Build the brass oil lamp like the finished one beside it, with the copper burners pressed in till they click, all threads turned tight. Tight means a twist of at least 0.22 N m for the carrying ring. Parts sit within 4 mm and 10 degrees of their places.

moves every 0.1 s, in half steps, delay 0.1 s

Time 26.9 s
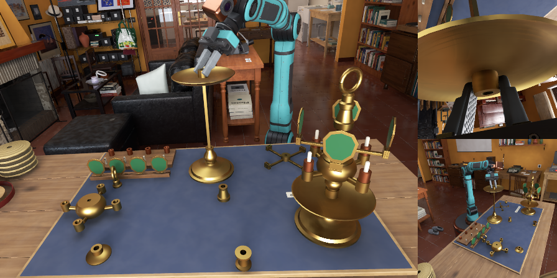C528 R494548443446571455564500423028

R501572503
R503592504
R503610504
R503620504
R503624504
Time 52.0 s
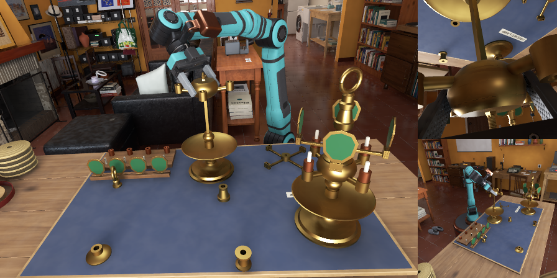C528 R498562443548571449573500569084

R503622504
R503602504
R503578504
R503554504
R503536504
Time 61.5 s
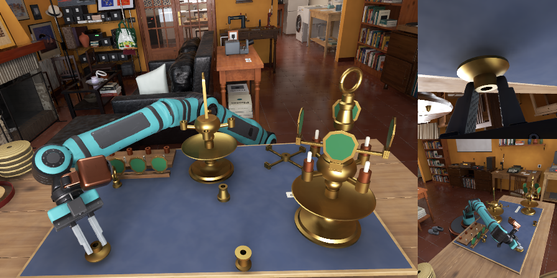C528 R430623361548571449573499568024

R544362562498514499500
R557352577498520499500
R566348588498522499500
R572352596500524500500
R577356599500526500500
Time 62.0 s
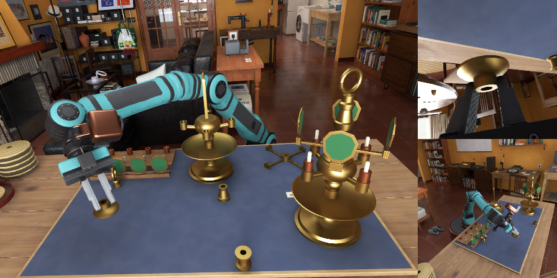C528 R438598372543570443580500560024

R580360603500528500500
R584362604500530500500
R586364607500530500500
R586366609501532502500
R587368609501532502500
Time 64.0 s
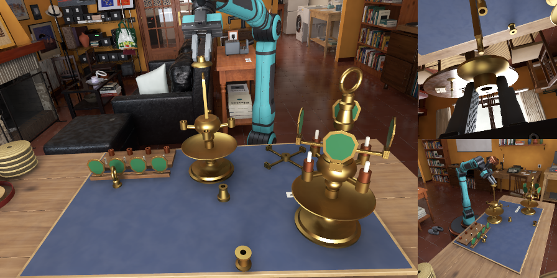C528 R496538442490571430599500486024

hold
hold
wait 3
R501506502
R503514501
R503526501
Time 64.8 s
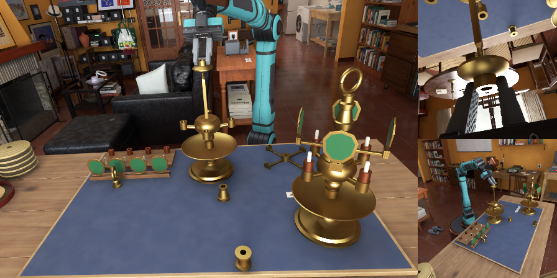C528 R496540443490571431599500486024

R503534501
R501538502
R501542502
R501550502
R502560504
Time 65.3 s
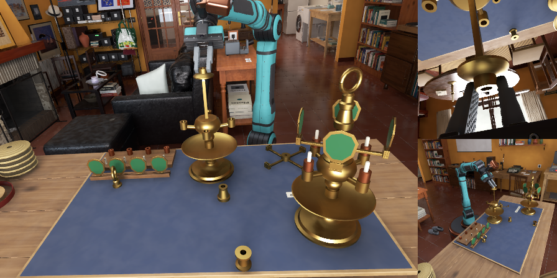C528 R496546442490571430599500486024

R502580504
R502600504502500499500
R503612503
R503614503
R503596503
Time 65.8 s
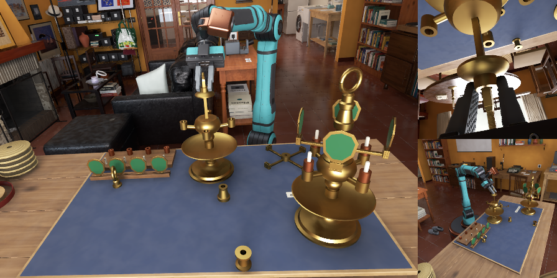C528 R496561442490571431599500486024

R502576504
R502554504
R502538504
hold
R503510503
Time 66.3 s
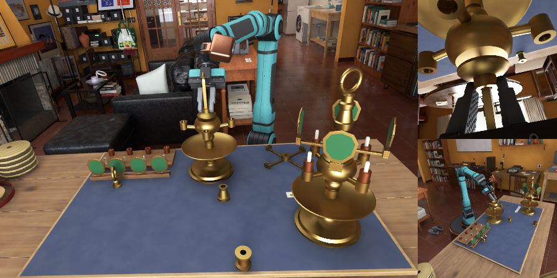C528 R496577442490571431599500486024

hold
hold
hold
hold
R503496503500500500521
hold
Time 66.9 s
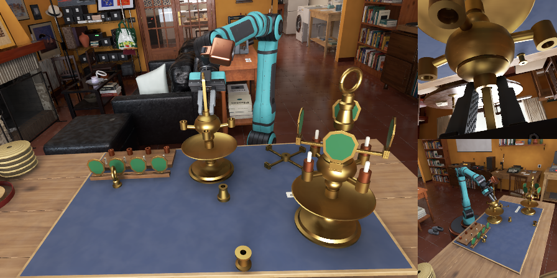C528 R496578442490571431599500486024

hold
R501498502
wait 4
R499498503
hold
hold
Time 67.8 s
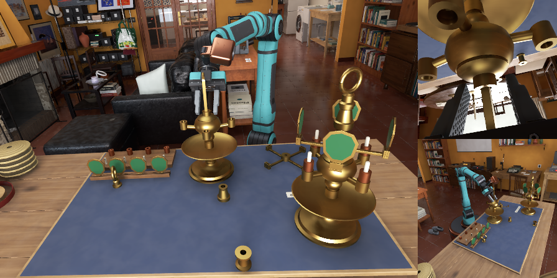C528 R496578443490572431599500486045

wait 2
R502490510
R503480518500500500513
R507462536
R511448552
R526444567
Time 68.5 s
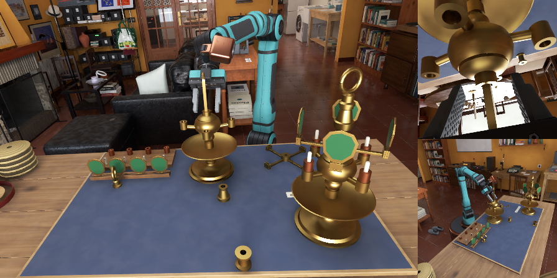C528 R496577444490572431599500486056

R545450576
R570470579
R594496573500502500500
R617530566
R633554556500504500500
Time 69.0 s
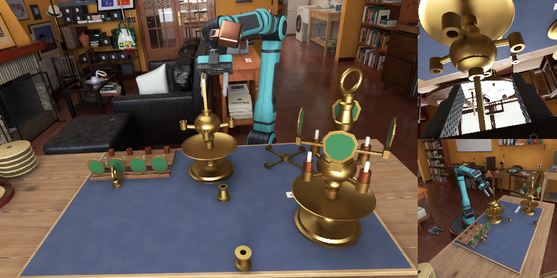C528 R505569457490571431599500486058

R641576548500504500500
R645586541500504500500
R644594536500504500500
R644600531500504500500
R641606522497504499500
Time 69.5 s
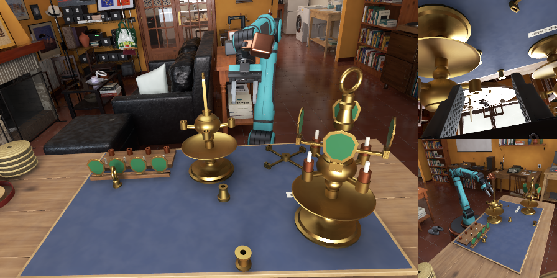C528 R530582466487571431598500482058

R635612513497504499500
R626620498499504498500
R614624486
R594618473501502497500
R573606467
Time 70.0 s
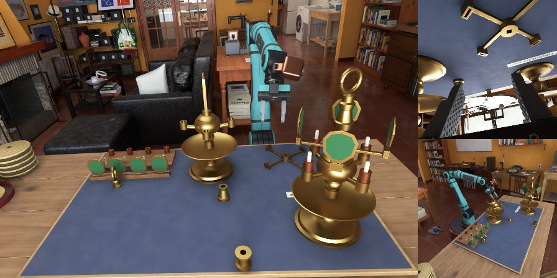C528 R554603468485571431598501479058

R547580469
R526556473500500500500
R511532483
hold
hold
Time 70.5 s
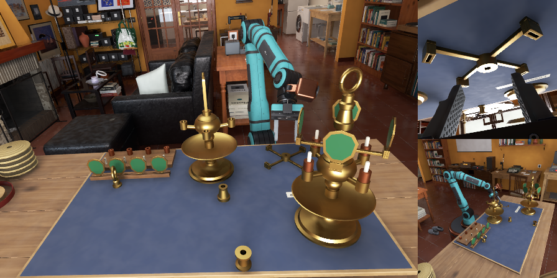C528 R564618462485571431598500478058

hold
hold
R500504496
R499512489
R494526476
R491538464
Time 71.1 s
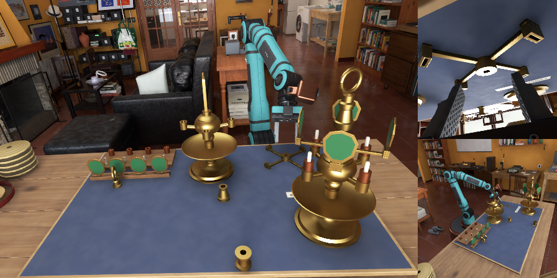C528 R564619461485571431598500479058

R490542458
R491542460500502500500
R492532468
R494524476
R497514486
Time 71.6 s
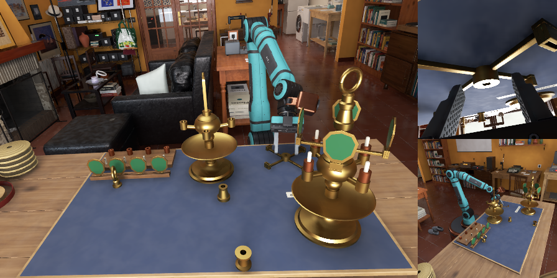C528 R562626455484571432598500478058

hold
hold
R500498500500500500460
R499498503500500500460
R499498503500500500460
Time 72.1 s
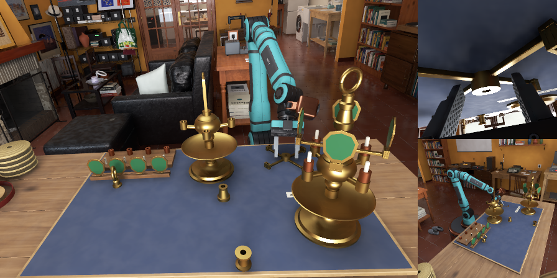C528 R562629452484571432597500478054

R499498503500500500468
hold
hold
R501486502
R500470500
R496440500
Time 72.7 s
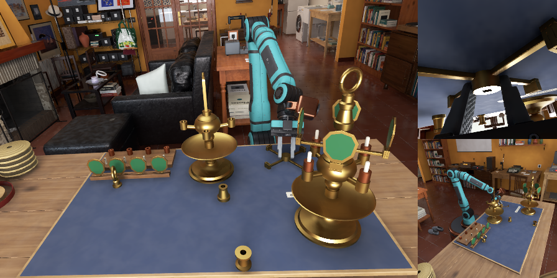C528 R562629452484571432597500478030

R489410497498498501500
R475376491
R459350486497496499500
R442334480496494500500
R430326478496492500500
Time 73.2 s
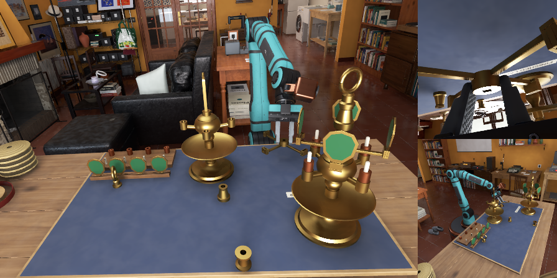C528 R559613451485571431598500479030

R420326479496492502500
R413328482498492501500
R407332486498492501500
R402334492
R396338498500494500500
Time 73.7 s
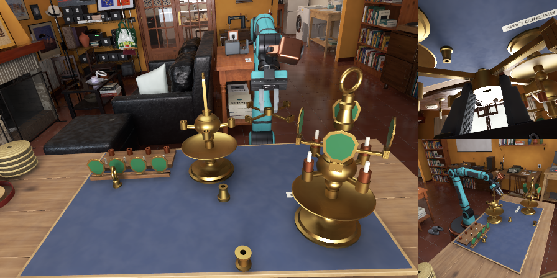C528 R543579447489570430599500484030

R393340500501494502500
R390344501501494502500
R387346503501494502500
R380354501501492502500
R377368499502492499500
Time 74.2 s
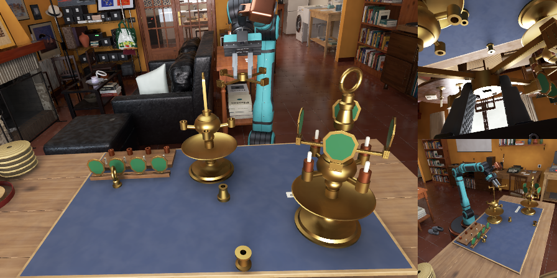C528 R523550446492571430599500488030

R379400493500490500500
R384436487500490500500
R402482486498490501500
R420516487498492501500
R449538491
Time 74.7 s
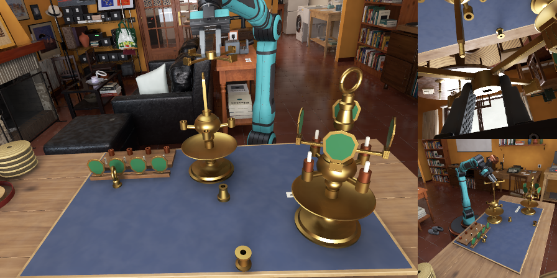C528 R501535444497571430600500495030

R474540496
R489530499
hold
hold
hold
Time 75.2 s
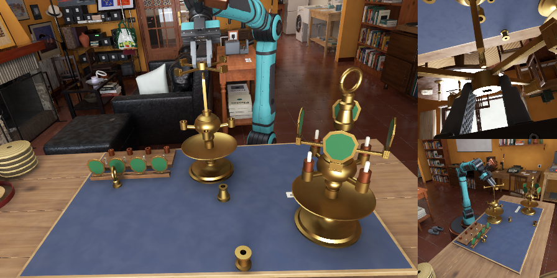C528 R496542443498571430600500497030

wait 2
R502504501
R502512499
R502522499
R502530501
R503534503
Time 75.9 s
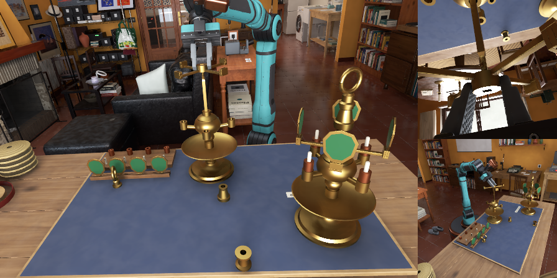C528 R496543443498571430600500497030

R502540501
R502542501
R502546501
R502562501
R500580500
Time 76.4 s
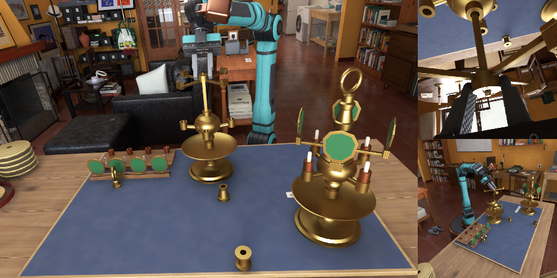C528 R496551443498571430600500497030

R501592502502500499500
R501594502
R502582501
R502566501
R502546501
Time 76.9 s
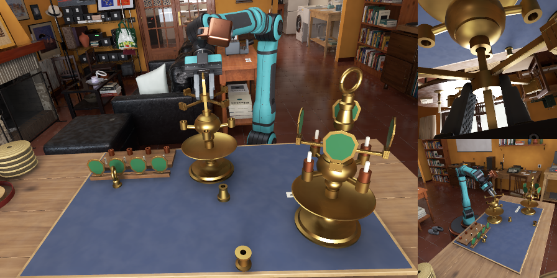C528 R496567443498571430600500497030

R502532501
R501518502
hold
hold
hold
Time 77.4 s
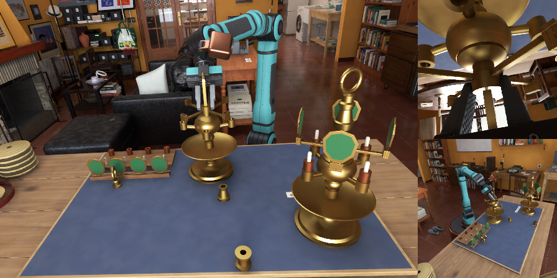C528 R496574443498572430600500497030

R502500501500500500519
hold
hold
R501498502
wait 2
R501488510
R501478518501500502513
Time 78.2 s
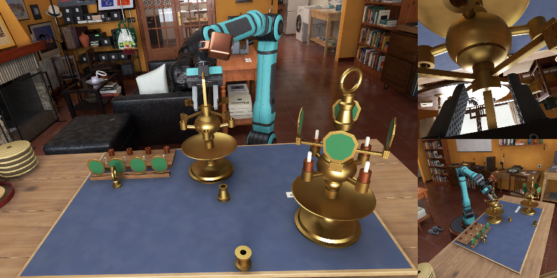C528 R496574443498572430600499497049

R503460537
R503444551
R503426551
R501414537504502499500
R499408498510502499500
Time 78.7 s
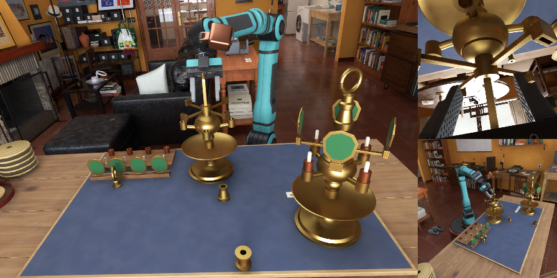C528 R496568449497572430600500497062

R499408456515504500500
R501426410518504498500
R506450376519504500500
R518482353519502500500
R529512341519502500500
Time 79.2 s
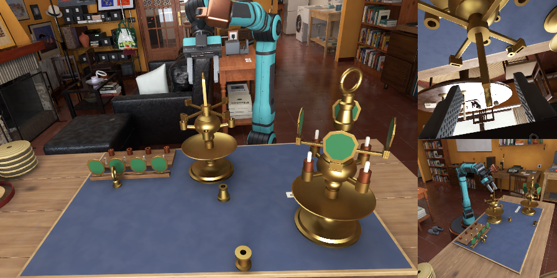C528 R496553441497578437600500495062

R538538339516500498500
R543554340515500499500
R545566344514500499500
R545574346513500499500
R545582349513500499500
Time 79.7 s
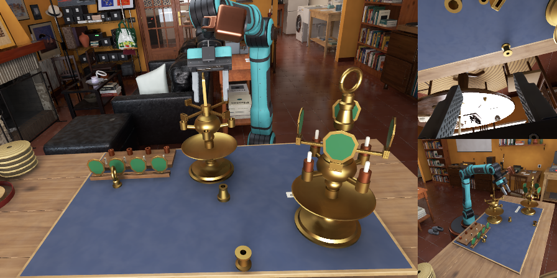C528 R502559411497584447600500494062

R544588350513500499500
R542592354514502498500
R539598359515502500500
R533608365515504499500
R529618374515504499500
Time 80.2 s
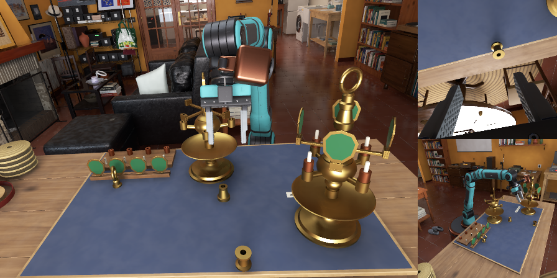C528 R510575383497589455600500493062

R523628384515504499500
R518634396515504498500
R509628413511504498500
R505614433
R503586453
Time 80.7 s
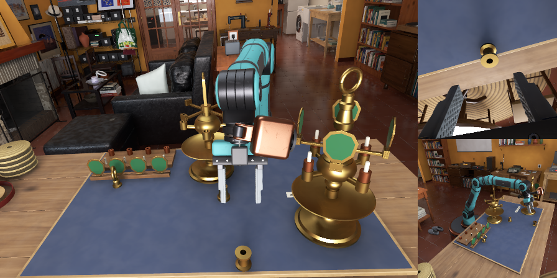C528 R514596362496593464600500491062

R501560473
R500534486500500500500
R499516496
hold
hold
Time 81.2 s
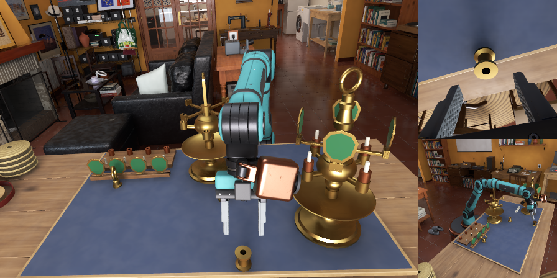C528 R514611354496594466599500490062

hold
hold
R499506498
R499516496
R498534489500502500500
R496548483
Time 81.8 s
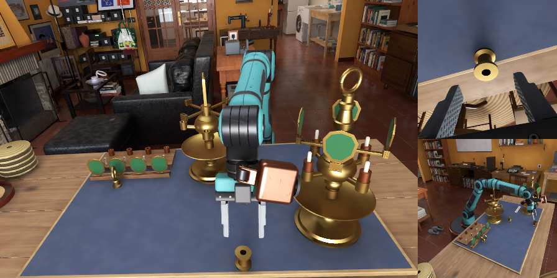C528 R514613354496594466599500490062

R496554481
R497552482
R498542487
R499530491500500500500
R498518494
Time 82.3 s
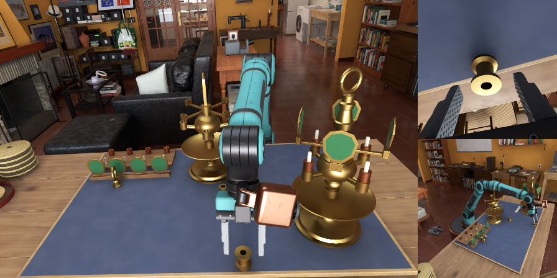C528 R514622350496594466599500489062

R499510498
hold
R500500503500500500460
R500498503500500500460
R500498500500500500460
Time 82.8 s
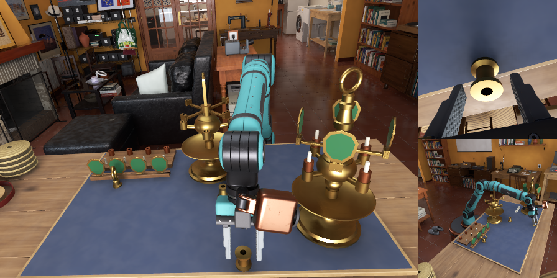C528 R514624350496594466599500489044

R500498500500500500465
hold
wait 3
R500486503
R500470503
R499442508
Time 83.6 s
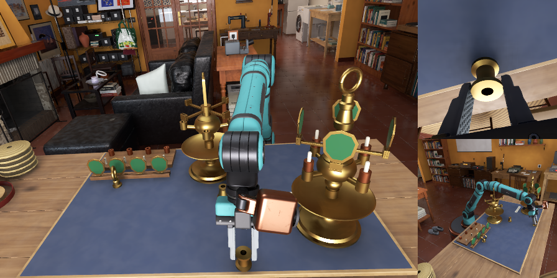C528 R514625350496594466599500489034

R495414518
R488384538
R478364559497502500500
R473350583
R468348601497504500500
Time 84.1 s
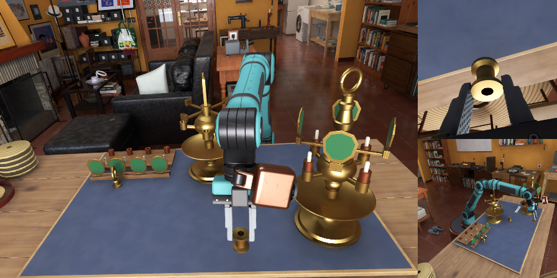C528 R513613352496594466599500489034

R469354614
R472358621
R475362626
R479364631
R481368635
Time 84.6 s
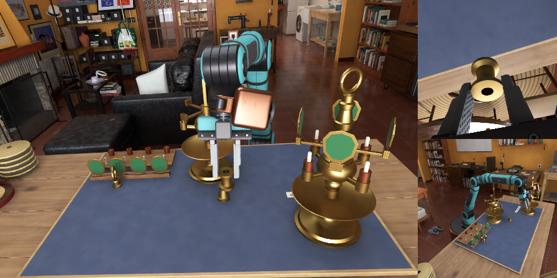C528 R507583373496594465599500487034

R483370636
R485370637503502501500
R486370638
R487372638
R488374641
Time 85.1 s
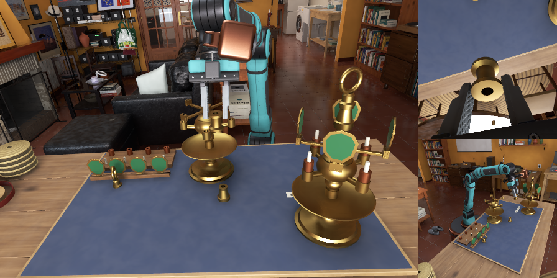C528 R503559398496594465599500487034

R486376644
R486380644
R484390638
R484404631
R482434612
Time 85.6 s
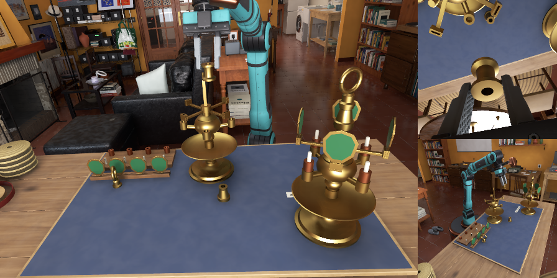C528 R500537424495594466599500486034

R482464595
R482504575
R485534558500502500500
R488548538
R494546522
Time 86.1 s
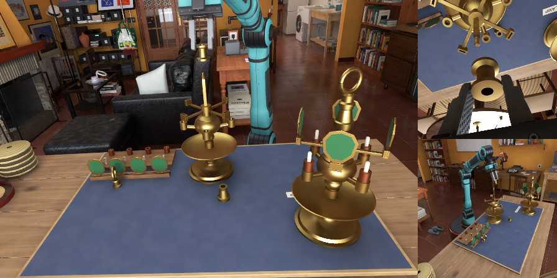C528 R497530440496594466599500486034

R498530511
R501516504
hold
hold
hold
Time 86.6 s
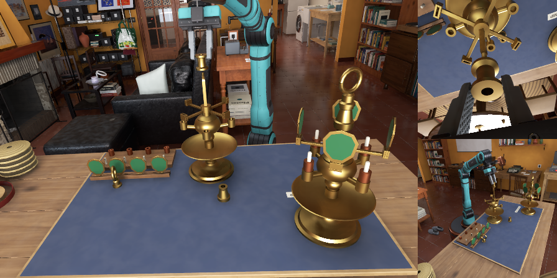C528 R496537444495594466599500486034

hold
R501504502
R501514502
R501526502
R501534502
R502538503
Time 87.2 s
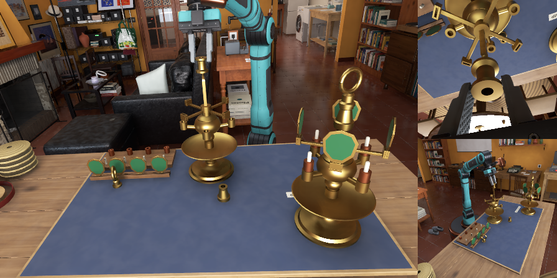C528 R496540444495594466599500486034

R502540503
R502548503
R502556503
R501572502
R501586502
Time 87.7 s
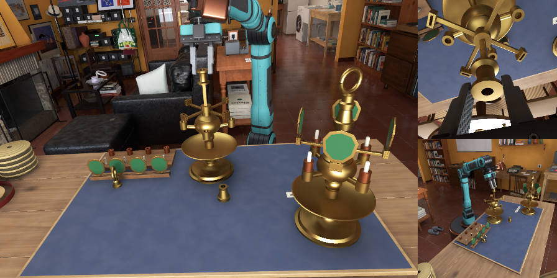C528 R496549444495594466599500486034

R501582502
R501570502
R501552502
R501538502
R501522502
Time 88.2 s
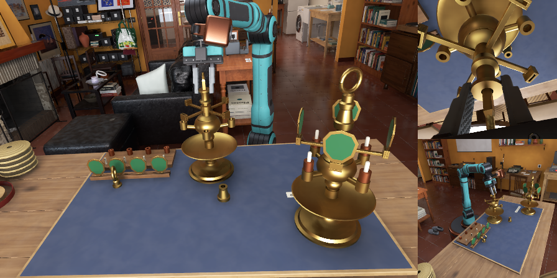C528 R496563444495594466599500486033

hold
hold
hold
R501500502503500500521
hold
hold
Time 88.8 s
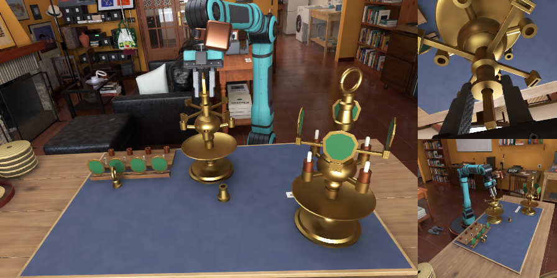C528 R496565444495594466599500486033

R501498502500500500500
hold
hold
hold
R502486506
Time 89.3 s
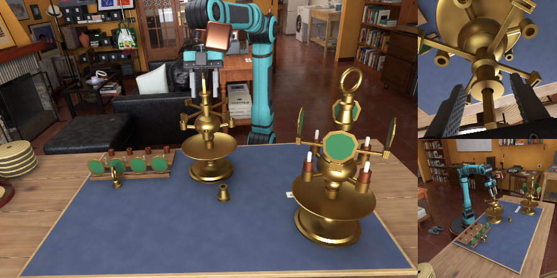C528 R496565444495594466599500486054

R501472512500500500510
R503446520
R504426525500502500500
R501416514500510500500
R497416492500522500500
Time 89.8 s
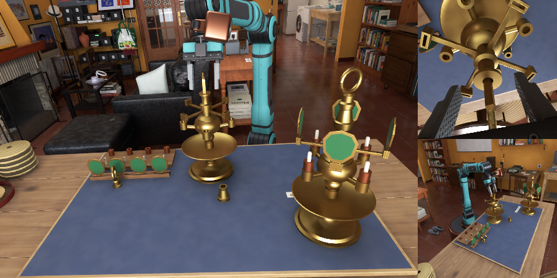C528 R496558446495594466599500485064

R486432453498540501500
R478450415498556501500
R471472386497570503500
R467492368496580501500
R467516366496586502500
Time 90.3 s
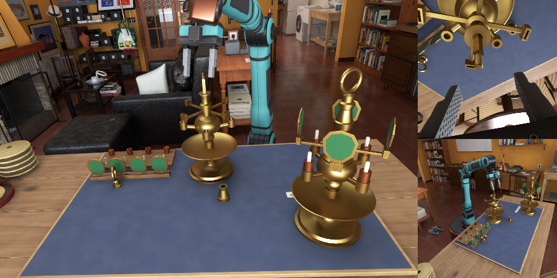C528 R493548435485594469590500457064

R467540371497588501500
R471570386500590500500
R475596403500590500500
R483624421502590499500
R492644437502588498500
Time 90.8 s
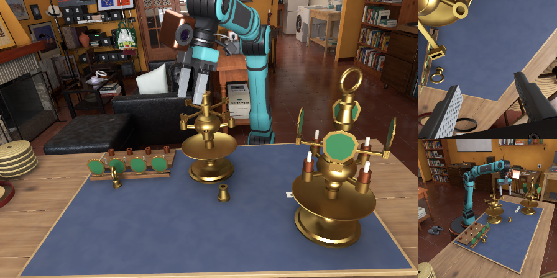C528 R487558412471594482552500415064

R506654452502588496500
R522658465502590496500
R546650478500590498500
R566646487500590500500
R585638497500588504500
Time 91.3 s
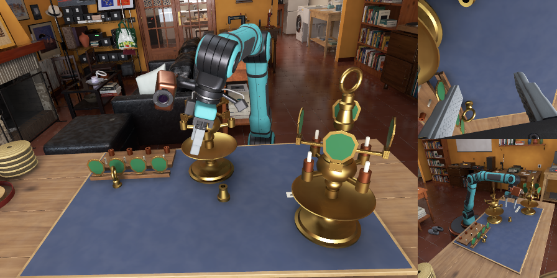C528 R489587404468595501497500400064

R597632506501586504500
R594622511501578504500
R581610513502568504500
R556586513502548501500
R533564512502530501500
